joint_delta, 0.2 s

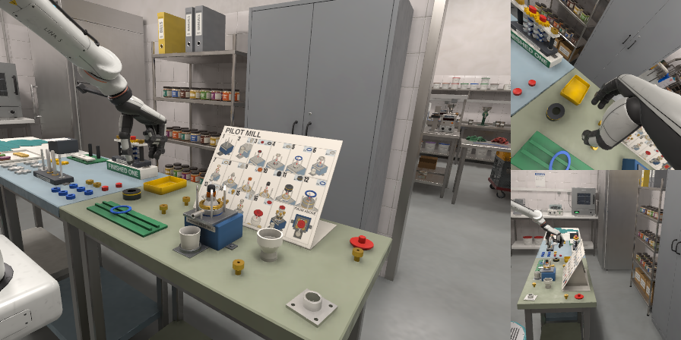R joints -23 -5 122 -32 33 25, 557 186 168, 1 -1 -100, 99 10 1, 70, tips 22 21 177, 33 112 178, 9 112 178, -15 57 94, -31 56 85. Torso joints 514. Base. Camera 3 -631 371, 80 55 -25, 57 -82 5

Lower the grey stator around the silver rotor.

R457551485473462564499t500500500i500500500m500500500r500500500l500500500 B500500500
